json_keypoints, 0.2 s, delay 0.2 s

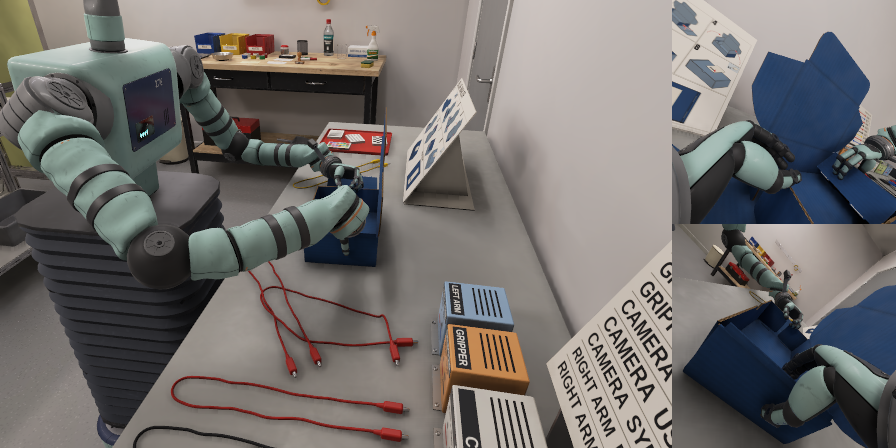R 520 -72 48, 2 24 -97, 10 97 24, 37, tips 13 14 105, 17 63 105, 4 65 105. L 491 141 75, 3 -98 -21, -99 0 -13, 11, tips 13 -27 105, 18 -51 105, 3 -50 105. Base. Camera 584 -822 532, -11 86 -50, 99 13 1
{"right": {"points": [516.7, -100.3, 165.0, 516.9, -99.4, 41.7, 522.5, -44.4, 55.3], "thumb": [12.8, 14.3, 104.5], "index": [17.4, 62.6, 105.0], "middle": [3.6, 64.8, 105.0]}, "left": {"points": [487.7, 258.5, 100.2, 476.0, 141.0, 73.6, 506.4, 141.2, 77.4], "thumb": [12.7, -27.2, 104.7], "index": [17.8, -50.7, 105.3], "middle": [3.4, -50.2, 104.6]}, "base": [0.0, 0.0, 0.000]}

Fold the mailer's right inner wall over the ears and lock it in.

{"right": {"points": [519.2, -104.9, 150.6, 520.2, -95.4, 29.3, 524.2, -56.7, 39.0], "thumb": [13.8, 25.6, 102.9], "index": [17.4, 54.7, 104.1], "middle": [3.6, 58.8, 104.0]}, "left": {"points": [488.9, 257.9, 91.4, 471.5, 140.3, 65.0, 512.1, 140.4, 69.6], "thumb": [4.8, -21.0, 104.8], "index": [17.8, -50.9, 105.7], "middle": [0.7, -57.7, 107.3]}, "base": [0.1, 0.0, 0.000]}
